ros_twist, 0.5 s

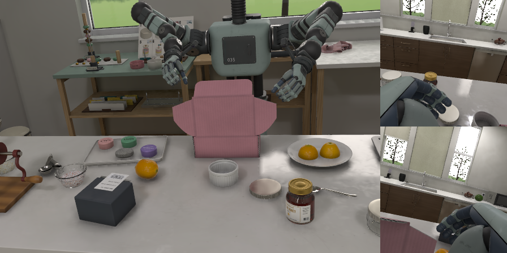R 628 -157 248, 53 48 -70, 84 -37 39, 34, tips 12 16 104, 17 62 105, 4 63 105, -10 63 103. L 718 163 227, 31 -77 -56, -93 -37 0, 30, tips 13 -18 104, 18 -60 106, 3 -60 105, -11 -61 102. Base. Camera 1956 162 655, -90 -21 -39, -18 98 -10

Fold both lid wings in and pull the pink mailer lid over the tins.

right_twist: {linear: {x: 0.132, y: -0.036, z: -0.037}, angular: {x: 0.59, y: 0.42, z: 0.09}}
right_gripper: {position: 0.034}
right_thumb: {thumb_x: 0.000, thumb_y: 0.000, thumb_z: 0.000}
right_index: {index_x: 0.000, index_y: 0.000, index_z: 0.000}
right_middle: {middle_x: 0.000, middle_y: 0.000, middle_z: 0.000}
right_ring: {ring_x: 0.000, ring_y: 0.000, ring_z: 0.000}
left_twist: {linear: {x: 0.001, y: 0.000, z: -0.001}, angular: {x: 0.00, y: 0.00, z: 0.00}}
left_gripper: {position: 0.030}
left_thumb: {thumb_x: 0.000, thumb_y: 0.000, thumb_z: 0.000}
left_index: {index_x: 0.000, index_y: 0.000, index_z: 0.000}
left_middle: {middle_x: 0.000, middle_y: 0.000, middle_z: 0.000}
left_ring: {ring_x: 0.000, ring_y: 0.000, ring_z: 0.000}
cmd_vel: {linear: {x: 0.000, y: 0.000}, angular: {z: 0.000}}
